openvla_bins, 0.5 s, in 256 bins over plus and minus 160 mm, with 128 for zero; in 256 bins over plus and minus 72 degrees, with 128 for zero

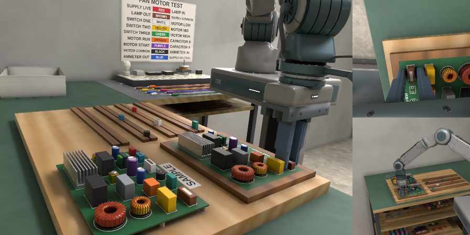R 179 66 443, -7 96 27, -82 10 -56, 18. Camera 216, 6 -96 -26

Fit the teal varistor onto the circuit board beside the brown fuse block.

128 106 124 128 128 128 42
